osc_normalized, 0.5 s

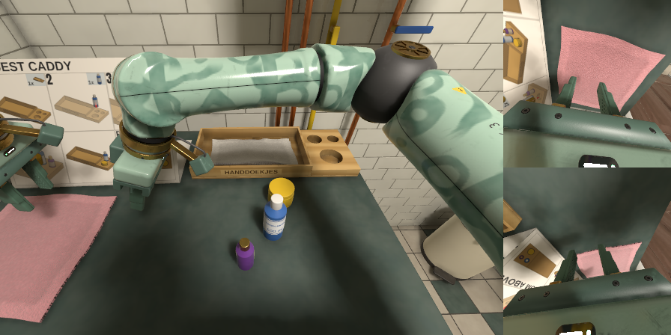R 513 109 112, 11 38 -92, -97 26 -1, 40. L 562 302 111, 7 14 -99, -97 26 -3, 40. Base. Camera 227 -21 404, 70 -19 -69, -26 -97 0

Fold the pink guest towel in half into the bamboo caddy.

[-0.064, 0.674, -0.212, 0.224, -0.044, -0.011, 0.27, -0.047, 0.740, -0.227, 0.131, 0.008, 0.011, 0.27, 0.000, 0.000, 0.000]
